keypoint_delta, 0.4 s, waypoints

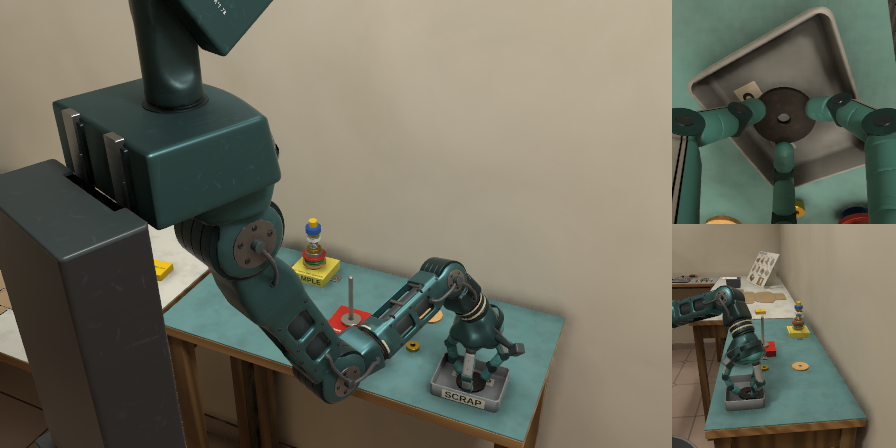R 241 926 1024, 0 100 0, -99 0 -15, 39, tips 0 -26 151, 25 14 152, -26 15 152. Base. Camera 949, -1 50 87, 100 2 0

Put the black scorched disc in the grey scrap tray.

R500499500512500503488500498t500490501i506503501m494503501 B500500500
